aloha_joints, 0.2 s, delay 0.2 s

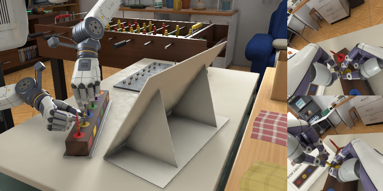R joints -3 0 -44 106 -63 -51 141, 510 35 73, 77 57 -27, 60 -80 0, 0, tips 16 37 125, 17 54 125, 7 45 63, -11 43 56, -22 42 51. L joints 102 33 -122 110 63 -32 44, 516 40 109, 0 0 -100, -65 76 0, 0, tips 15 -39 124, 16 -54 125, 7 -45 63, -10 -43 56, -22 -42 51. Torso joints 657. Base. Camera 1098 -397 448, -58 71 -40, 78 63 0
[1.783, 0.579, -2.127, 1.921, 1.101, -0.558, 0.774, 0.00, 0.015, -0.039, 0.124, 0.016, -0.054, 0.125, 0.007, -0.045, 0.063, -0.010, -0.043, 0.056, -0.022, -0.042, 0.051, -0.059, 0.004, -0.763, 1.851, -1.108, -0.895, 2.465, 0.00, 0.016, 0.037, 0.125, 0.017, 0.054, 0.125, 0.007, 0.045, 0.063, -0.011, 0.043, 0.056, -0.022, 0.042, 0.051, 0.657, 0.000, 0.000, 0.000]

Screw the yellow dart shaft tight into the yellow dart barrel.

[1.804, 0.566, -2.165, 1.809, 1.701, -0.433, -0.043, 0.00, 0.016, -0.050, 0.121, 0.018, -0.043, 0.121, 0.007, -0.045, 0.063, -0.010, -0.043, 0.055, -0.022, -0.042, 0.051, -0.059, 0.003, -0.764, 1.852, -1.108, -0.897, 2.462, 0.00, 0.017, 0.048, 0.121, 0.019, 0.042, 0.121, 0.007, 0.045, 0.062, -0.011, 0.043, 0.056, -0.021, 0.041, 0.051, 0.656, 0.000, 0.000, 0.000]
